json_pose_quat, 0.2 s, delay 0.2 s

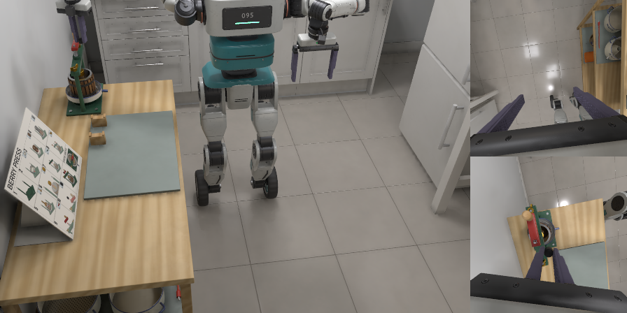R 58 -678 319, 1 0 -100, 35 94 1, 22. L 492 182 335, 0 0 -100, 0 -100 0, 128. Base. Camera 2043 -379 1354, -74 13 -66, 16 99 1
{"right": {"position": [0.058, -0.678, 0.319], "rotation": [0.003, 0.177, 0.984, 0.003], "gripper": 0.022}, "left": {"position": [0.492, 0.182, 0.335], "rotation": [0.000, 1.000, 0.000, 0.001], "gripper": 0.128}, "base": [0.000, 0.000, 0.000]}

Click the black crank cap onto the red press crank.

{"right": {"position": [0.034, -0.713, 0.312], "rotation": [-0.001, 0.265, 0.964, 0.000], "gripper": 0.008}, "left": {"position": [0.492, 0.181, 0.335]}}
